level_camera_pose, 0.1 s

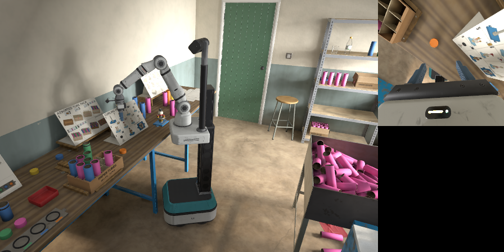R -522 766 1735, 0 100 -1, -37 1 93, 76. Base. Camera 1057, 1 43 90, 100 -1 0
R369692684500600499463501593076 B500500500

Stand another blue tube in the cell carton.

R371688704500600500463500593076
